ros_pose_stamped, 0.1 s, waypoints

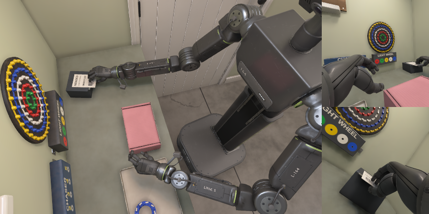R 659 -440 78, 67 -21 -71, 65 -30 70, 13, tips 13 26 104, 18 53 105, 3 52 105, -10 51 102, -23 54 91. L 596 10 146, 17 -78 -60, -84 20 -50, 33, tips 12 -17 104, 20 -62 105, 5 -62 105, -8 -34 55, -18 -34 49. Base. Camera 637 214 1005, -23 -37 -90, -91 42 5
right_pose: {position: {x: 0.6586, y: -0.4400, z: 0.0777}, orientation: {x: 0.769, y: 0.514, z: 0.238, w: 0.295}}
right_gripper: {position: 0.0134}
right_thumb: {thumb_x: 0.0127, thumb_y: 0.0264, thumb_z: 0.1044}
right_index: {index_x: 0.0178, index_y: 0.0525, index_z: 0.1052}
right_middle: {middle_x: 0.0033, middle_y: 0.0523, middle_z: 0.1055}
right_ring: {ring_x: -0.0104, ring_y: 0.0514, ring_z: 0.1025}
right_little: {little_x: -0.0228, little_y: 0.0537, little_z: 0.0913}
left_pose: {position: {x: 0.5955, y: 0.0105, z: 0.1464}, orientation: {x: 0.472, y: -0.761, z: 0.421, w: 0.149}}
left_gripper: {position: 0.0331}
left_thumb: {thumb_x: 0.0123, thumb_y: -0.0165, thumb_z: 0.1044}
left_index: {index_x: 0.0199, index_y: -0.0622, index_z: 0.1053}
left_middle: {middle_x: 0.0054, middle_y: -0.0623, middle_z: 0.1053}
left_ring: {ring_x: -0.0084, ring_y: -0.0340, ring_z: 0.0554}
left_little: {little_x: -0.0184, little_y: -0.0336, little_z: 0.0492}
base: {forward: 0.0000, left: 0.0000, turn_left: 0.000}

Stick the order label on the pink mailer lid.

right_pose: {position: {x: 0.6581, y: -0.4400, z: 0.0777}, orientation: {x: 0.770, y: 0.517, z: 0.239, w: 0.289}}
right_gripper: {position: 0.0000}
right_thumb: {thumb_x: 0.0126, thumb_y: 0.0309, thumb_z: 0.1045}
right_index: {index_x: 0.0178, index_y: 0.0458, index_z: 0.1053}
right_middle: {middle_x: 0.0033, middle_y: 0.0523, middle_z: 0.1045}
right_ring: {ring_x: -0.0104, ring_y: 0.0435, ring_z: 0.1026}
right_little: {little_x: -0.0228, little_y: 0.0488, little_z: 0.0914}
left_pose: {position: {x: 0.5951, y: 0.0104, z: 0.1462}, orientation: {x: 0.473, y: -0.758, z: 0.422, w: 0.149}}
left_gripper: {position: 0.0333}
left_thumb: {thumb_x: 0.0125, thumb_y: -0.0170, thumb_z: 0.1045}
left_index: {index_x: 0.0199, index_y: -0.0606, index_z: 0.1053}
left_middle: {middle_x: 0.0054, middle_y: -0.0614, middle_z: 0.1053}
left_ring: {ring_x: -0.0085, ring_y: -0.0338, ring_z: 0.0551}
left_little: {little_x: -0.0175, little_y: -0.0337, little_z: 0.0481}
base: {forward: 0.0002, left: 0.0000, turn_left: 0.000}
